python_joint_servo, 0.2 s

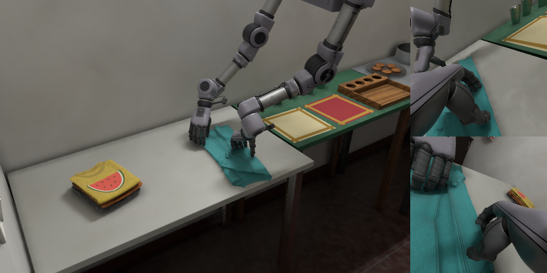R joints 23 -2 24 -126 36 85, 491 -72 817, -1 2 -100, 60 80 1, 55, tips 16 12 124, 24 82 125, 5 82 125, -14 82 122, -35 82 110. L joints 8 -9 61 32 -76 -90, 350 78 819, -17 -5 -98, -9 100 -4, 55, tips 15 -12 124, 24 -82 126, 5 -82 126, -14 -82 122, -35 -82 109. Torso joints 687. Base. Camera 926 1294 1703, -26 -81 -52, -95 32 -2
right.servo_j([0.404, -0.028, 0.417, -2.197, 0.627, 1.486])
right.gripper.move(0.055)
right.move_thumb(0.016, 0.012, 0.124)
right.move_index(0.024, 0.082, 0.125)
right.move_middle(0.005, 0.082, 0.125)
right.move_ring(-0.014, 0.082, 0.122)
right.move_little(-0.035, 0.082, 0.110)
left.servo_j([0.146, -0.151, 1.071, 0.565, -1.333, -1.566])
left.gripper.move(0.055)
left.move_thumb(0.015, -0.012, 0.124)
left.move_index(0.024, -0.082, 0.126)
left.move_middle(0.005, -0.082, 0.126)
left.move_ring(-0.014, -0.082, 0.122)
left.move_little(-0.035, -0.082, 0.109)
torso.move(0.687)
base.move(0.000, 0.000, 0.000)

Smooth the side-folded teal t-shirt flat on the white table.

right.servo_j([0.405, -0.029, 0.410, -2.192, 0.623, 1.478])
right.move_thumb(0.015, 0.012, 0.125)
left.servo_j([0.147, -0.150, 1.065, 0.567, -1.328, -1.570])
left.move_index(0.024, -0.081, 0.126)
left.move_middle(0.005, -0.082, 0.125)
